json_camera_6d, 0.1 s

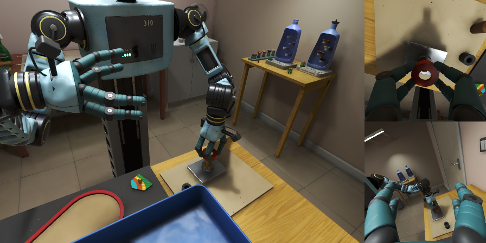R -106 -73 390, 87 -17 46, 41 78 -47, 112, tips 19 -66 131, 19 66 131, -19 66 131, -19 -66 131. L 96 109 717, -5 83 56, -67 38 -64, 32, tips 19 23 130, 19 -25 131, -19 -25 131, -19 24 131. Base. Camera 1381, 5 -83 -55
{"right": {"position": [-0.106, -0.073, 0.390], "rotation": [0.277, -0.601, -0.750, 0.407, 0.781, -0.475], "gripper": 0.112, "thumb": [0.019, -0.066, 0.131], "index": [0.019, 0.066, 0.131], "middle": [-0.019, 0.066, 0.131], "ring": [-0.019, -0.066, 0.131]}, "left": {"position": [0.096, 0.109, 0.717], "rotation": [0.742, 0.404, -0.534, -0.668, 0.385, -0.637], "gripper": 0.032, "thumb": [0.019, 0.023, 0.130], "index": [0.019, -0.025, 0.131], "middle": [-0.019, -0.025, 0.131], "ring": [-0.019, 0.024, 0.131]}, "base": [0.000, 0.000, 0.000]}

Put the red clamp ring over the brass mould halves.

{"right": {"position": [-0.106, -0.073, 0.390], "rotation": [0.277, -0.602, -0.749, 0.407, 0.779, -0.476], "gripper": 0.112, "thumb": [0.019, -0.066, 0.131], "index": [0.019, 0.066, 0.131], "middle": [-0.019, 0.066, 0.131], "ring": [-0.019, -0.066, 0.131]}, "left": {"position": [0.096, 0.111, 0.718], "rotation": [0.954, 0.202, -0.221, -0.296, 0.517, -0.803], "gripper": 0.017, "thumb": [0.018, 0.005, 0.124], "index": [0.021, 0.006, 0.118], "middle": [-0.017, 0.006, 0.118], "ring": [-0.017, -0.006, 0.118]}, "base": [0.000, 0.000, 0.000]}
